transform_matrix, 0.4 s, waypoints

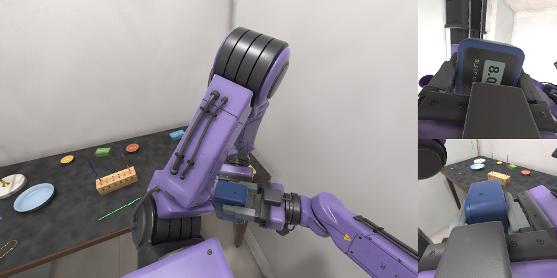R 227 291 195, -78 61 -12, 60 79 10, 54. L 230 287 138, -55 -75 -38, 78 -62 10, 84. Camera 83 80 586, 29 72 -63, 93 -38 0
right matrix: -0.160 0.605 -0.780 0.227 -0.008 0.789 0.614 0.291 0.987 0.104 -0.121 0.195; gripper: 0.054
left matrix: 0.305 0.780 -0.546 0.230 0.240 -0.618 -0.749 0.287 -0.922 0.097 -0.376 0.138; gripper: 0.084

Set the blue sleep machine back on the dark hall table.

right matrix: -0.158 0.605 -0.781 0.227 -0.011 0.789 0.614 0.291 0.987 0.105 -0.118 0.196; gripper: 0.069
left matrix: 0.309 0.787 -0.533 0.231 0.244 -0.608 -0.756 0.287 -0.919 0.104 -0.380 0.138; gripper: 0.074
